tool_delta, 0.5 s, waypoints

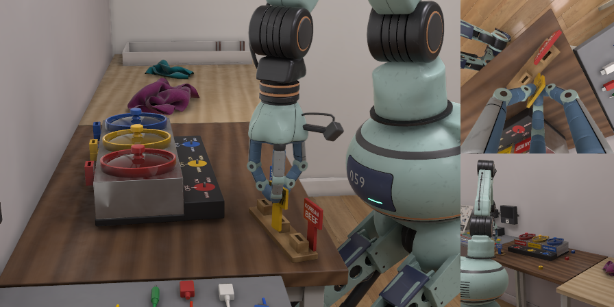R 74 370 909, 0 100 0, -87 0 -49, 1, tips 0 -10 146, 6 5 145, -5 5 146. Base. Camera 456, 0 32 95, 100 0 0

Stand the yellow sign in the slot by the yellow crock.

R456521416500501505516t500521487i479485483m522484481 B500500500
